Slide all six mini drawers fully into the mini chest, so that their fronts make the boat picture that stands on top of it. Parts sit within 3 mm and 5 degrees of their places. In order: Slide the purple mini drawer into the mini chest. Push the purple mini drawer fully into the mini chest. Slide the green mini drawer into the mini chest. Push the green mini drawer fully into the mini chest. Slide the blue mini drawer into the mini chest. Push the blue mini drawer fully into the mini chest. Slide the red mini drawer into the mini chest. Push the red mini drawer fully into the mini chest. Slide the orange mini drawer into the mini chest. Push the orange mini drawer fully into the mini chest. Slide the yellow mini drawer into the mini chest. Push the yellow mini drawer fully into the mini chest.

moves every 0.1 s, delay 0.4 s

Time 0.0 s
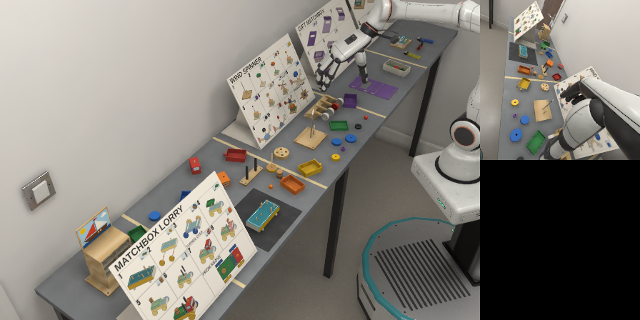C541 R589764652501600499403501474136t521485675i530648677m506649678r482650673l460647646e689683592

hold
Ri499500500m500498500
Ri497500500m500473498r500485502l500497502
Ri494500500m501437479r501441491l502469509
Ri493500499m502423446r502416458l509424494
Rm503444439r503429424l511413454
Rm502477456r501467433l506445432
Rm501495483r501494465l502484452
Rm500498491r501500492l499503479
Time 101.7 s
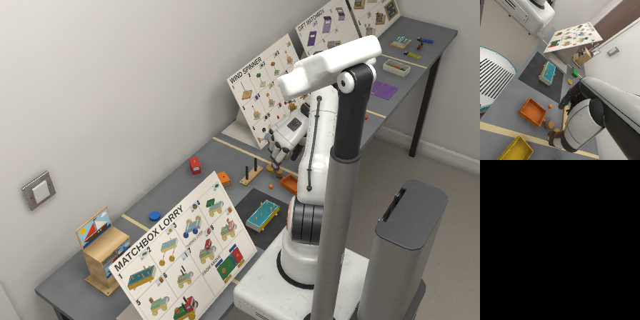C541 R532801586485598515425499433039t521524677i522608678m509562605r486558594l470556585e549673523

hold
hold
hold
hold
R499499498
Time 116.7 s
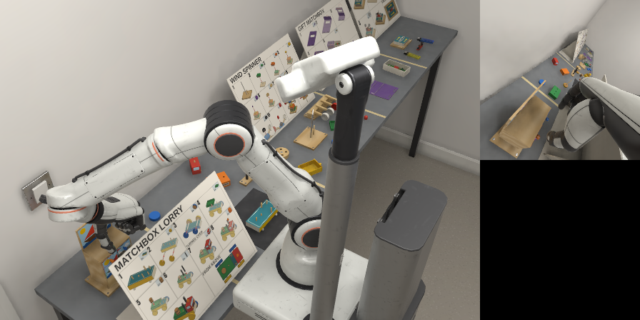C541 R414777486503600497551500586039t521524677i522608678m509562605r486557594l469555585e492667464

R536505543501493497500
R535506541501493498500
R537507542502493498500
R537506541502493498500
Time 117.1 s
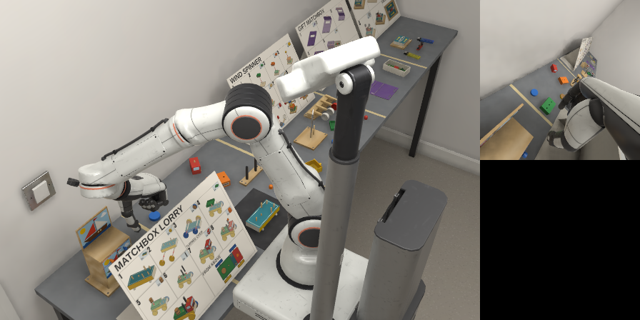C541 R427778506508600497542499591039t521524677i522608678m509562605r486557594l469555585e502661470

R538506540502493498500
R538506539502493499500
R540506539502493499500
R541506538502492498500
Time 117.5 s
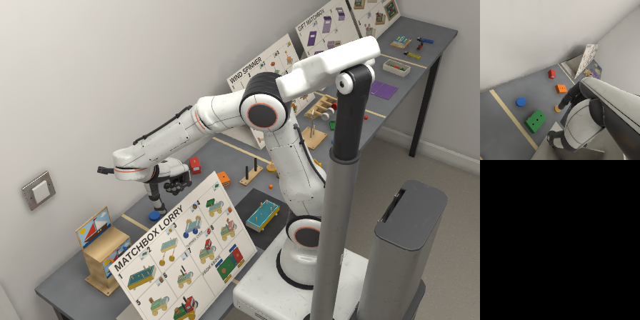C541 R442781525511599498532498595039t521524677i522608678m509562605r486557594l469555585e512658474

R541506536502493498500
R542506535502493499500
R544506535502492499500
R545506533502492499500
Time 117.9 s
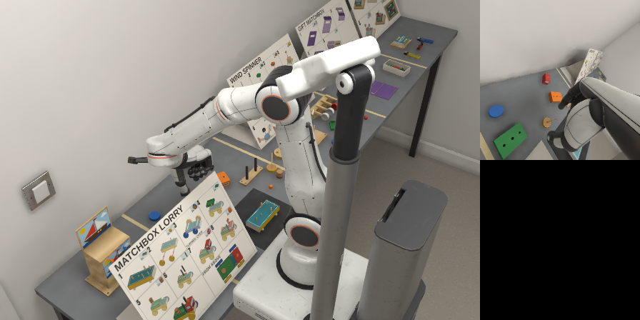C541 R458783543514599499521498598039t521524677i522608678m509562605r486557594l469555585e521655476

R545504532502493499500
R546503531502492499500
R547503529502492499500
R549502528502492499500
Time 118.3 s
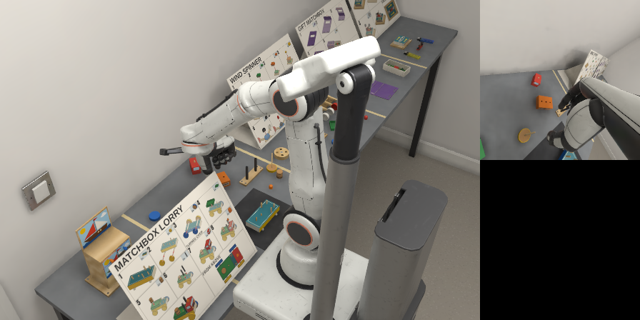C541 R476787559515599501509498600039t521524677i522608678m509562605r486557594l469555585e528654476

R549502527502492499500
R549501526502492499500
R550502524501492499500
R549502521501492499500
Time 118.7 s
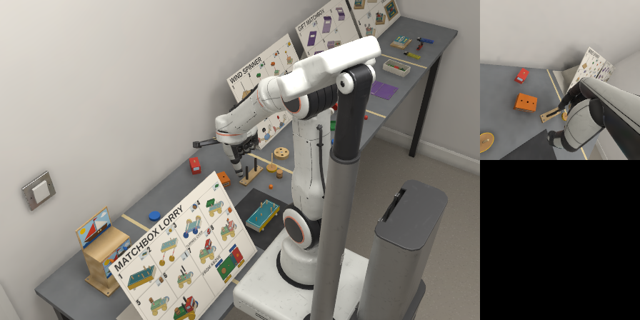C541 R495789573516599503496498600039t521524677i522608678m509562605r486557594l469555585e533654477

R536501514501494499500
R521500508500497499500
R512499505501498499500
R511500504500498499500
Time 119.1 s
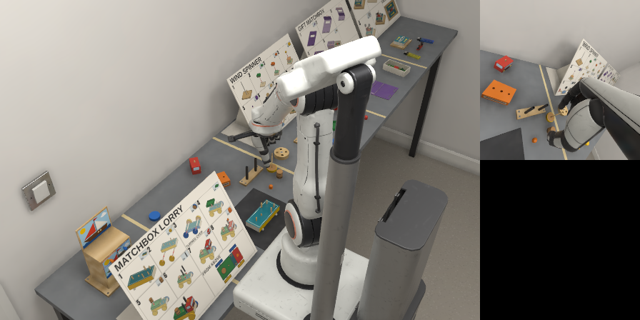C541 R516790585515599505483498599039t521524677i522608678m509562605r486557594l469555585e536654480

R512501503500498500500
R513501504500498500500
R513500505500498500500
R512501505500498500500
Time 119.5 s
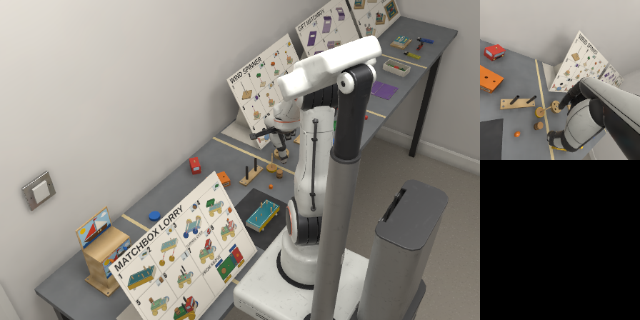C541 R527792590516599506476498597039t521524677i522608678m509562605r486557594l469555585e538655483

R522504507500496500500
R537509510500493500500
R546511510499492500500
R544510509499492501500
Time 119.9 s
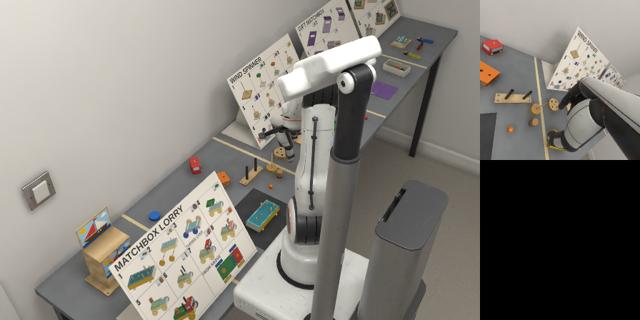C541 R532792592515599506473499596039t521524677i522608678m509562605r486557594l469555585e539655486

R538509507499493501500
R533508505500494500500
R527507503500495500500
R522505502500497500500
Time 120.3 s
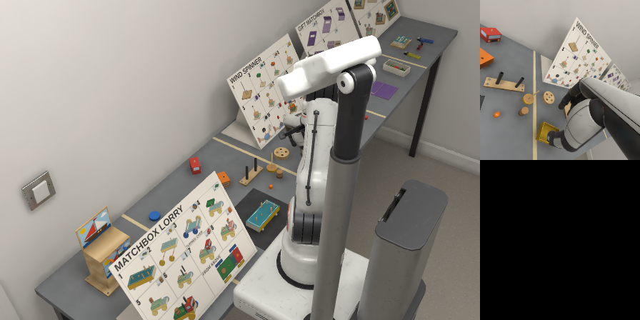C541 R546796597515599506464500593039t521525677i522608678m509562605r486557594l469555585e543657493

R517504502500498500500
R511502501500498500500
R506502500
R503500500
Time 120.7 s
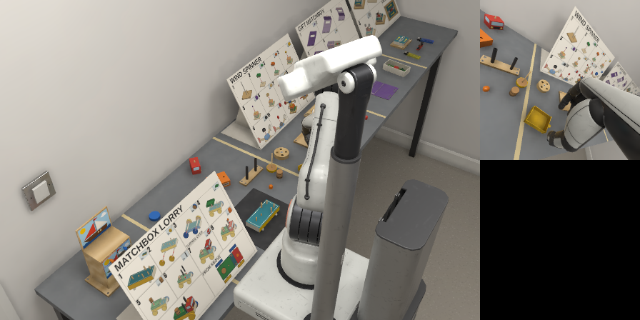C541 R561800600512599506455500589039t521525677i522608678m509562605r486557594l469555585e551661501

hold
hold
hold
hold
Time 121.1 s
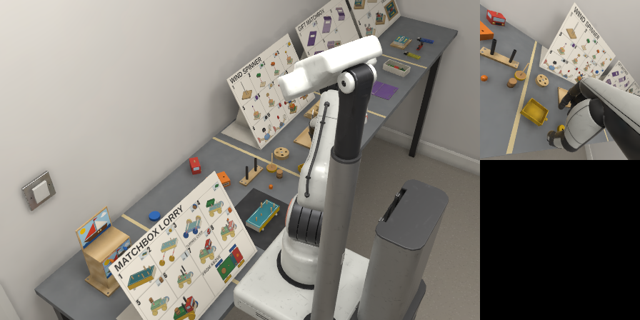C541 R566802601512599506452500588039t521524677i522608678m509562605r486557594l469555585e554662504

hold
R498499498
hold
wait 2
R494504499500499500500
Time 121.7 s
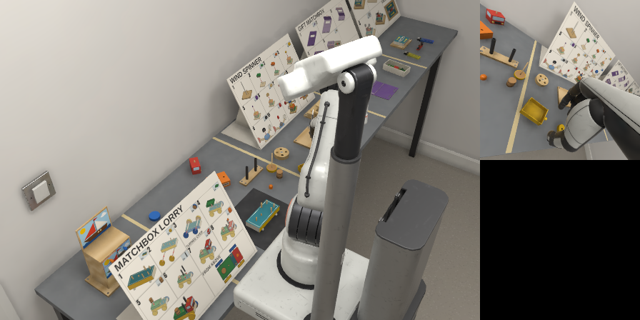C541 R567802601512599506452500588039t521524677i522608678m509562605r486557594l469555585e554662504

R489508499
R485513499
R484515498
R488515498
R495512499
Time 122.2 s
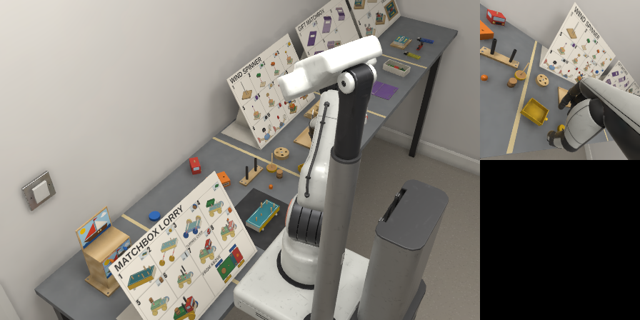C541 R566802600512599506452500587039t521524677i522608678m509562605r486557594l469555585e554662504

R498510499501500500500
R499509499
R500509499
R500509500t500502500i499498500
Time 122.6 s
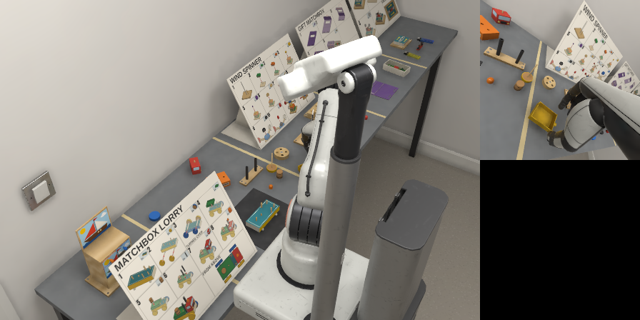C541 R560809600512599506451501587039t521524677i522608678m509562605r486557594l469555585e553664508

R500508500t501505499i500496499m500500499r500500499l501500499
R499506499t500502500i500498500m499500500r499500500l501500500
R499503499
Rt500499500m500500501r500500501
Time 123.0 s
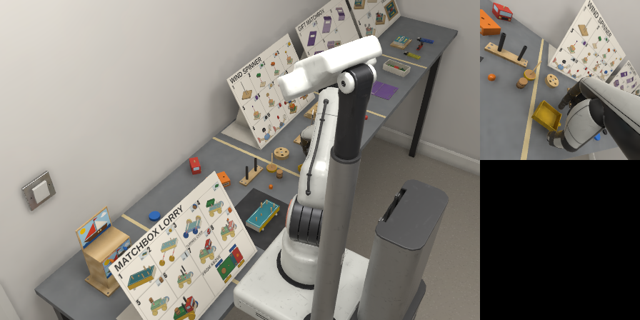C541 R559813600512599507451500587039t521524677i522608678m509562605r486557594l469555585e554666511

hold
Rt500503500i500497500
R500499499t500505500i500495500
Rt500505500i500495500
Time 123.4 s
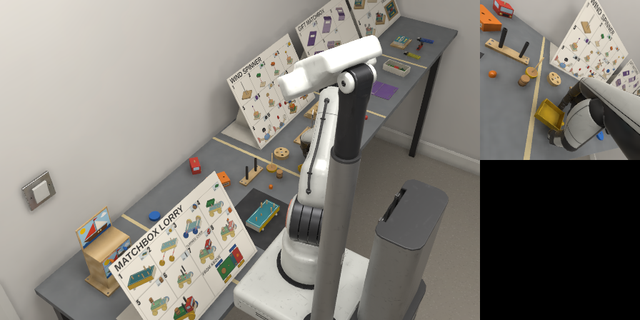C541 R559816600512599507451500587035t521527677i522606678m508562605r486557593l470555585e554667513

Rt500505500i500495500
Rt500503499i500496499m500500499r500501499l500500499
Rt500507499i500493499m500500496r500500496l500500496
Rm500499495l501500496
Rm500500495r500500496l501501496
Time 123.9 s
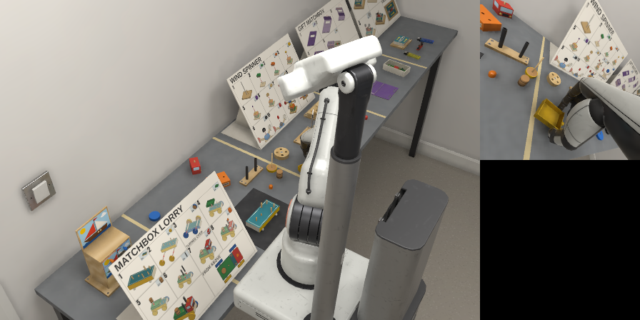C541 R559816600512599507451500587029t521531677i522602678m509562605r486557594l470555585e554667513

Rt501507499i501493499m500500495r500500496l501501496
Rm500500495r500500496
Rm500500496r500501496l501501497
R499498499t500507499m500500496r500501496l500501497
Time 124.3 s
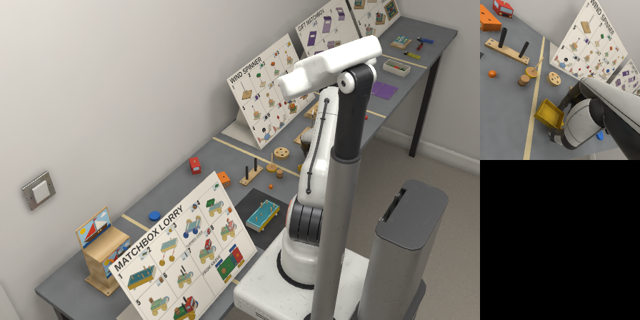C541 R559816600512599507451500587026t521533676i522600678m509561602r486557591l470555582e554667513

R495490499501501499500m500500496r499501496l500501497
R489481497501502499500
R479472493501504498500m500501497r499502498l500501498
R470468490501506497500
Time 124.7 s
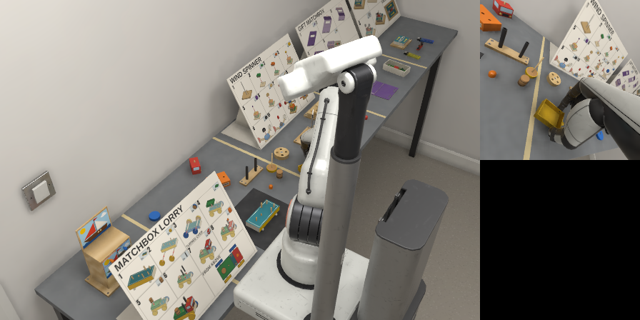C541 R559816600512599507451500587025t522533676i522600678m509561596r486557586l470556578e554667513

R461469485500508497500
R458476483498508497500t501507499m500501499r500502498l500501499
R469486486498506498500
R482494492499503499500
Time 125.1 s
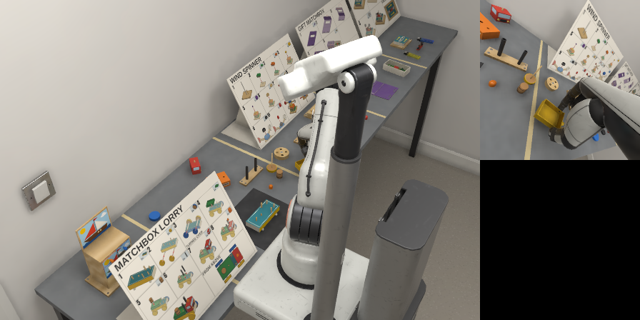C541 R555809599514599508454499589025t521533677i522600678m509562592r486558582l469558574e550663506

R490499494499502500500
R490499496499502500500
R490498495
R490498495499501499500
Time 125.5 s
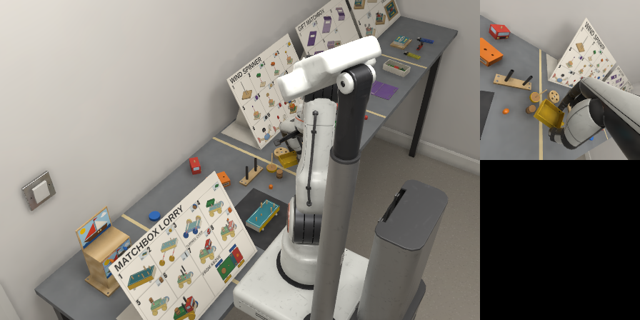C541 R540798592519598506465502594026t521534677i522600678m509563590r486560580l469559573e541656491

R490498495499502499500
R489498494
R490497494499502500500
R483496491498503499500
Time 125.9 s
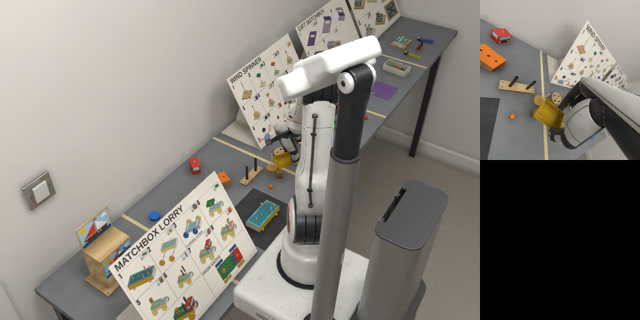C541 R536797590520598504467503594026t521534677i522600678m509563590r486561580l469559573e539656488

R470494484497505498500
R458492479497507498500
R453492476497509498500
R453494475497509498500
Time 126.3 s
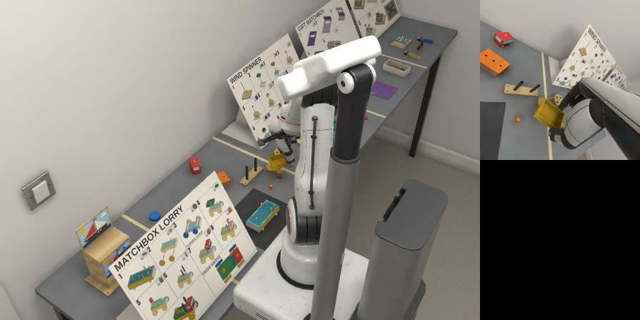C541 R532796587521598503470503595026t521534677i522600678m509563590r486561580l469559573e538655486

R453494474497508498500
R452494473497508498500
R453495473497508498500
R454495471497508498500
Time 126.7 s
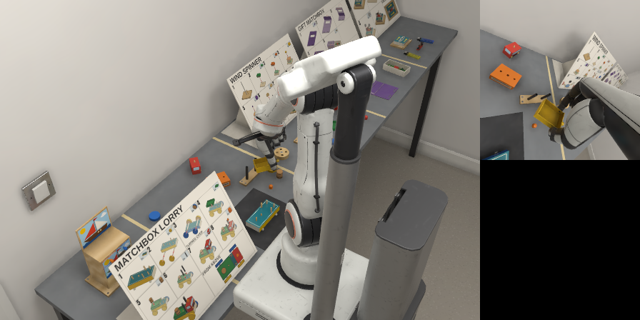C541 R516792579524597497481507598026t521534677i522600678m509563590r486561580l469559573e535654479

R455495469498508498500
R457496468498508498500
R457498466497509498500
R459500465497508498500
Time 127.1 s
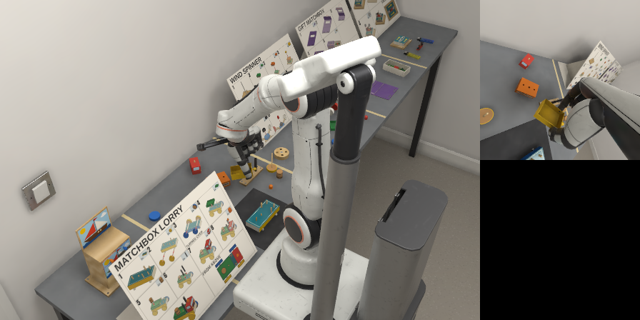C541 R496790566527596492494510599026t521534677i522600678m509563590r486561580l469559573e531654478

R460501463498508498500
R462503461498508498500
R464504459498508498500
R466505458498508497500
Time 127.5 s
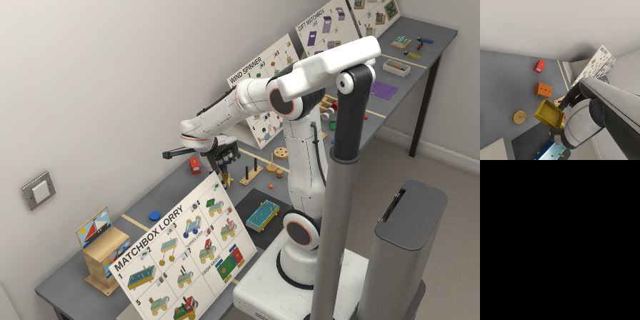C541 R478788551530595488507510599026t521534677i522600678m509563590r486561580l469559573e524655478

R467505458499507497500
R468506458499507498500
R469506457499508499500
R470506456500508499500
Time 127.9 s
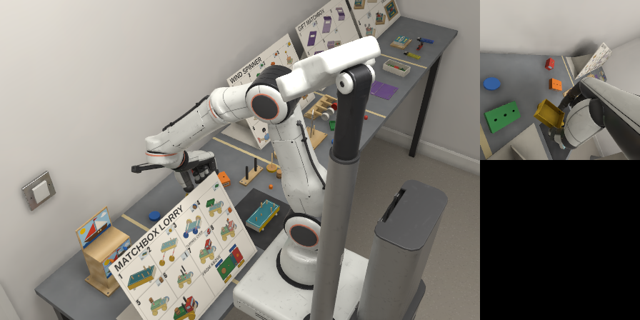C541 R462788534532594484519510598026t521534677i522600678m509563590r486561580l469559573e513658479

R470505455500507498500
R473505459500507499500
R474505461501507500500
R477504464501506500500
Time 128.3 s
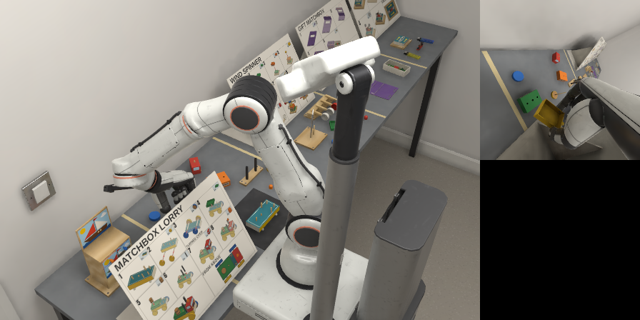C541 R449791515534592482531508595026t521534677i522600678m509563590r486561580l469559573e501662476

R480503468501505501500
R482502472502504502500
R484500478503504502500
R487499484502503502500
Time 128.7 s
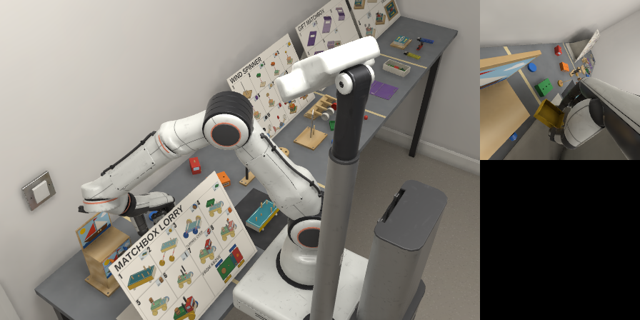C541 R437793495534592481541504591026t521534677i522600678m509563590r486561580l469559573e489669470

R489499489502502503500
R492499492502502503500
R496498496
R499498499
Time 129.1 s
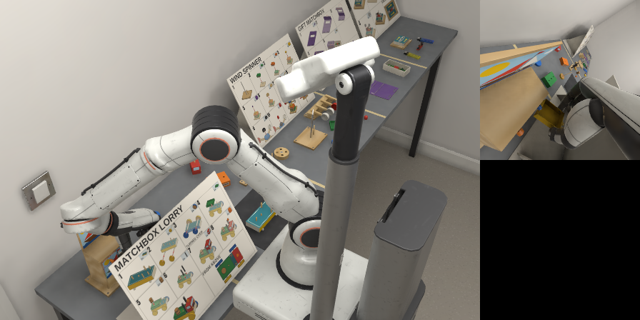C541 R429794482531594484547500589026t521534677i522600678m509563590r486561580l469559573e483673465

R500499500
hold
hold
hold
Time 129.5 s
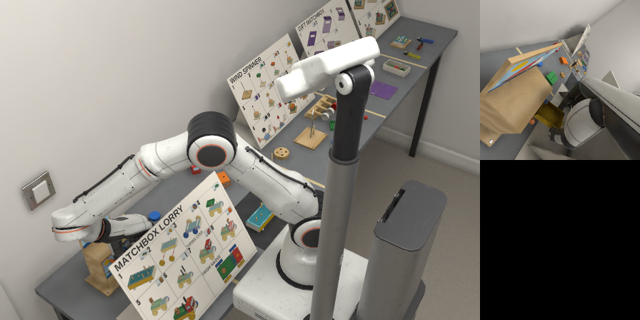C541 R425794478528595486549499587026t521534677i522600678m509563590r486561580l469559573e481675463

hold
R502499501
R503499501
R503499501
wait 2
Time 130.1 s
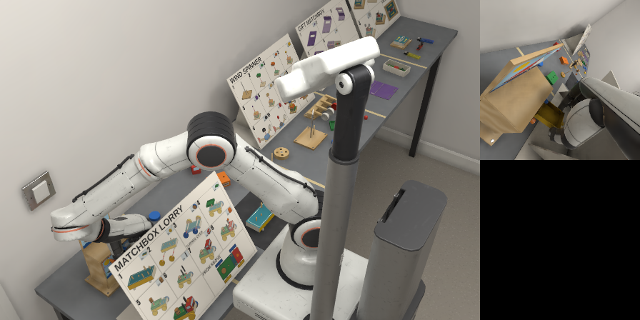C541 R424794478528595485549499587026t521534677i522600678m509563590r486561580l469559573e481675463

R501499501
R497498504501501501500
R494498506
R494498506
R497499505
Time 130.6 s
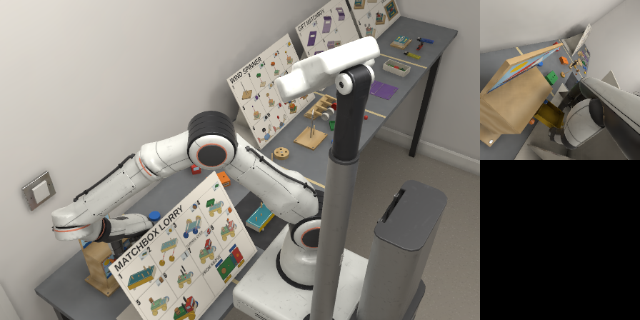C541 R425794479528595485549499587026t521534677i522600678m509563590r486561580l469559573e481675463

R499497504
R501496504501500501500
R501498502503502504500
R499502501505503507500
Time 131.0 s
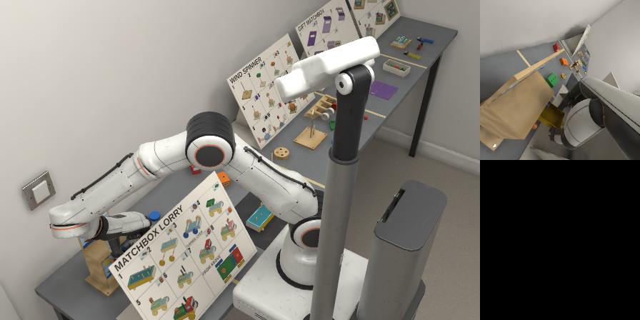C541 R422793481527595486550499587026t521534677i522600678m509563590r486561580l469559573e480676464

R498504500506504509500
R497505500506505510500t502506499i500495499m500500501r500500501l501500501
R498503500504504506500l501499501
Rm500500502
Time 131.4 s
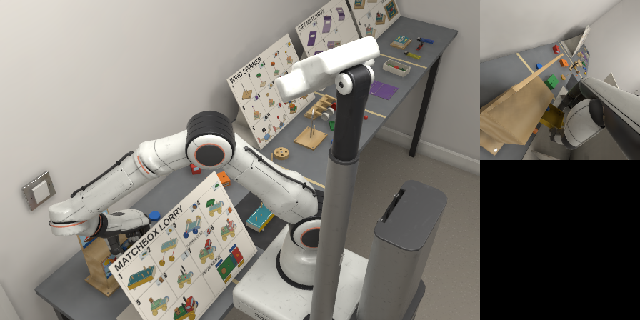C541 R421793482525596487551499586026t521533677i522599678m509563590r486561580l469559573e481675464

Rr500500501l501499501
hold
R501499501500500501500t500504499i500496499
R499499502503501504500t500501500i500499500l500501500
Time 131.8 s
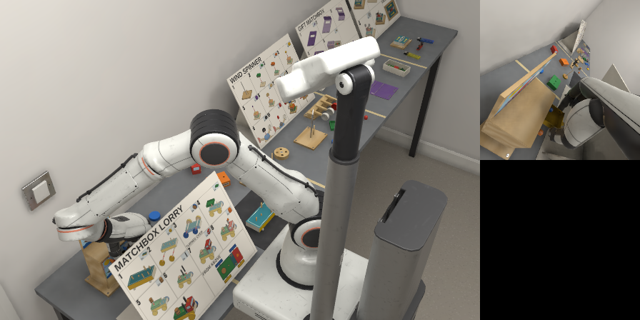C541 R419795482512599493556499583026t521533677i521599678m509563590r486560581l469559573e482674463

R497500502506502508500t500499500i500501500r500500499l500500499
R497500502508502511500i500502500
R498499502508501511500t500498500i500502500
R498498503504500506500t500498500i500502500
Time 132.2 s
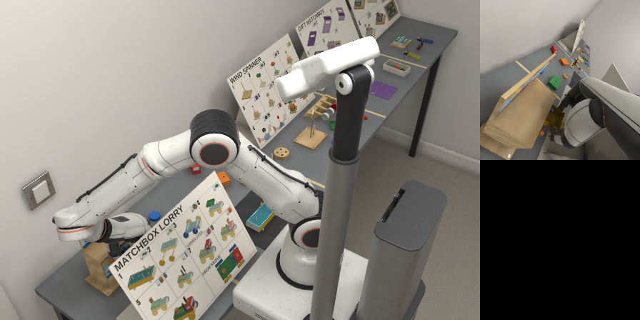C541 R419795482511599494556499583027t521533677i521599678m509563592r486560582l469558574e483673463

R499499503498500498500t500495500i500505500m500499502r500500502l500500502
R503499500493500492500t500494500i500507500m500499507r500499503l500499502
R509500494491500489500m500499510r500498509l501498507
R513501488491500489500m500500509l501499505
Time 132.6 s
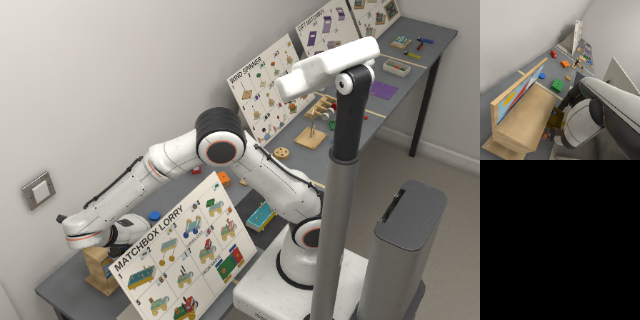C541 R416796484496600504558499581030t521531677i521602678m509563592r486560581l469558573e486671461

R512502483491500489500m500500506r499500505l501499504
R504504479492500490500m500500503r499500503l500500502
R495505478494500493500m500500502r500500503l500500502
R491502484494500498500l500500502
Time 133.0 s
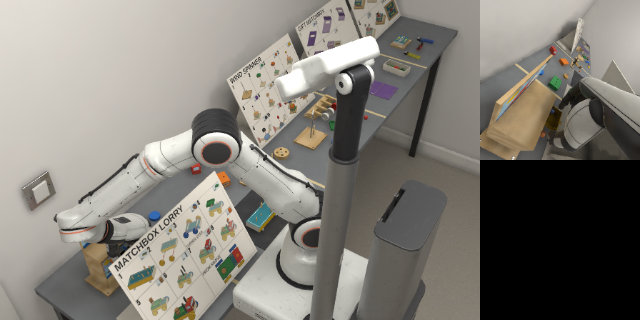C541 R419796482509599495558499581038t521525677i521609678m509562600r486558587l469556578e484673462

R491498493495501503500r500499502l501500502
R491495503498502509500l501500502
R490494509500502514500
R490494511502501515500l500499501
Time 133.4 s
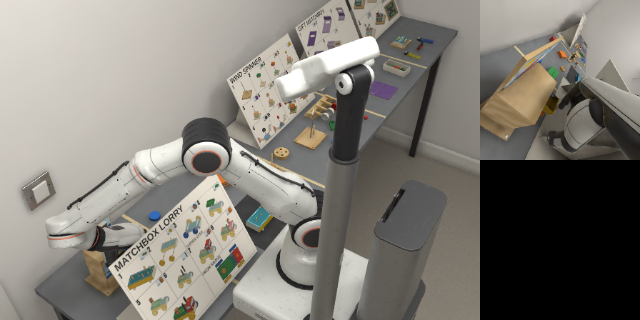C541 R420797472521597485558500581039t521525677i521609678m509562605r486558592l469556582e478678461

R491494511503501515500
R493494509502501514500
R496494508501500513500
R499495507499500511500
